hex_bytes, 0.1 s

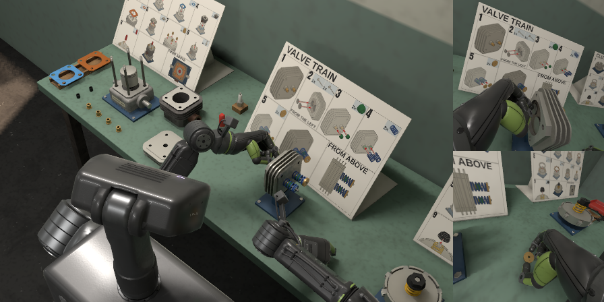R 206 1131 763, 2 93 37, 100 1 -8, 14, tips 18 26 106, 17 67 107, 7 44 74, -10 40 66, -21 39 59. L 133 1011 957, 71 56 -43, -52 0 -86, 0, tips 21 -44 80, 17 -50 125, 6 -44 74, -10 -40 66, -22 -39 60. Base. Camera 1127, 0 71 70, 100 0 0

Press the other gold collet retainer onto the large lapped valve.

800800800800800800E23800800800800800800800800800800800800800800800800800800800800800FFF800800800800800800800800800800800800800800800800800800
